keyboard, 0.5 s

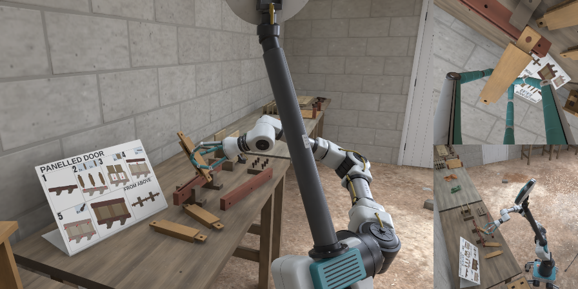R -89 403 1202, -86 37 36, -38 2 -93, 35, tips 0 -36 198, 4 18 195, -4 17 195. Base. Camera 1439, 0 28 96, 100 0 0

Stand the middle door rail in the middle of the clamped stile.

> d10 r2 w90 i5 e1 j14 x15 index 0 -1 0 middle 0 2 0
